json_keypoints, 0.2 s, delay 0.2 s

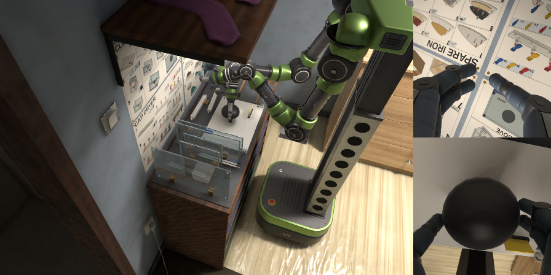R 502 56 915, 0 0 -100, 25 -97 0, 92, tips 0 -57 145, 12 52 147, -12 53 147. L 626 132 1197, 85 -43 -31, 35 89 -29, 16, tips 0 17 146, 12 -16 147, -12 -16 147. Base. Camera 185 1222 2105, 23 -60 -76, -93 -36 0
{"right": {"points": [502.1, 55.8, 1035.0, 488.2, 110.4, 915.2, 516.6, 2.1, 914.8], "thumb": [0.0, -56.5, 145.3], "index": [11.5, 52.3, 146.7], "middle": [-11.5, 52.8, 146.6]}, "left": {"points": [524.3, 183.8, 1233.8, 632.5, 148.3, 1191.9, 620.0, 116.1, 1202.5], "thumb": [0.0, 17.5, 145.9], "index": [11.5, -15.7, 146.6], "middle": [-11.5, -15.8, 146.7]}, "base": [0.0, 0.0, 0.000]}

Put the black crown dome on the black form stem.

{"right": {"points": [502.5, 55.7, 1033.0, 490.5, 103.1, 913.2, 515.2, 9.3, 912.8], "thumb": [0.0, -42.6, 145.9], "index": [11.5, 41.3, 146.8], "middle": [-11.5, 40.8, 146.7]}, "left": {"points": [524.4, 183.9, 1233.8, 632.5, 148.3, 1191.8, 620.0, 116.1, 1202.4], "thumb": [0.0, 17.4, 145.9], "index": [11.5, -15.8, 146.6], "middle": [-11.5, -15.9, 146.6]}, "base": [0.1, -0.1, 0.000]}
